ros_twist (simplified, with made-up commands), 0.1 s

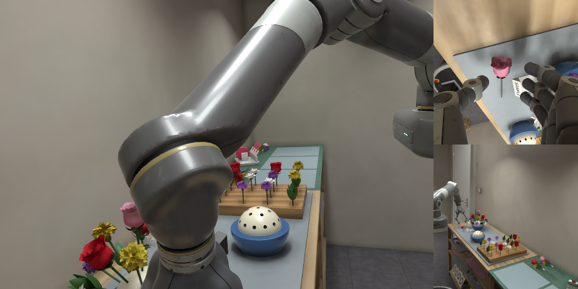R 485 528 97, 11 -26 -96, 96 -23 18, 59, tips 0 -42 176, 30 40 178, 0 40 178, -30 40 178. Base. Camera 321 837 426, 35 -92 -16, -94 -34 -9

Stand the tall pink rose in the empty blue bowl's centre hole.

twist: {linear: {x: -0.008, y: 0.004, z: -0.085}, angular: {x: 0.03, y: 0.00, z: 0.06}}
gripper: {position: 0.060}
thumb: {thumb_x: 0.000, thumb_y: 0.000, thumb_z: 0.000}
index: {index_x: 0.000, index_y: 0.000, index_z: 0.000}
middle: {middle_x: 0.000, middle_y: 0.000, middle_z: 0.000}
ring: {ring_x: 0.000, ring_y: 0.000, ring_z: 0.000}
cmd_vel: {linear: {x: 0.000, y: 0.000}, angular: {z: 0.00}}
